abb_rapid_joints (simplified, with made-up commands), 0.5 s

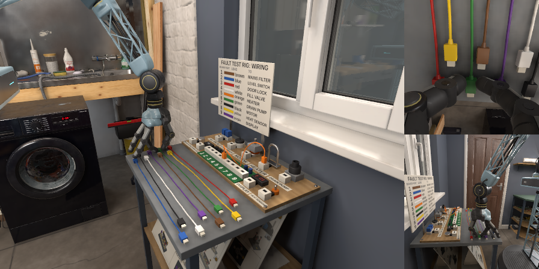R joints -50 62 -32 111 -111 -30 -37, 599 233 25, 0 0 -100, -100 -6 0, 12, tips 0 -19 176, 30 110 169, 0 16 178, -30 113 167. Torso joints 649. Base. Camera 354 -707 447, 40 84 -36, 90 -44 -2
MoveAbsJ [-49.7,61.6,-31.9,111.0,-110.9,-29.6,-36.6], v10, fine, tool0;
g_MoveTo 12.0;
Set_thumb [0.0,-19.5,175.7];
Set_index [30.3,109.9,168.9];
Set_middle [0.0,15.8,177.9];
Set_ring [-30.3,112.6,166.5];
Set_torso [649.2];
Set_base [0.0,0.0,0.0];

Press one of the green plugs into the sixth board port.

MoveAbsJ [-51.8,57.2,-37.5,111.7,-114.4,-35.0,-27.6], v150, fine, tool0;
g_MoveTo 0.0;
Set_thumb [0.0,-15.7,174.6];
Set_index [30.3,113.9,166.1];
Set_middle [0.0,10.8,176.3];
Set_ring [-30.3,107.1,170.7];
